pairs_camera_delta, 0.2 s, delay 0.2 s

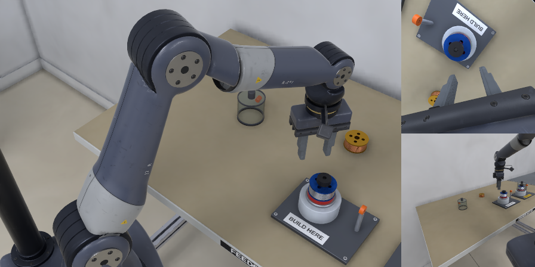R 242 37 1024, 5 72 70, -99 15 -8, 45. Base. Camera 891, -4 -72 -69

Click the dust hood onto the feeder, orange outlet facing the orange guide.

position x=-38 y=-64 z=+74 rotation rx=-0.8 ry=-9.5 rz=-9.1 | base forward=+0 left=+0 turn_left=+0.0
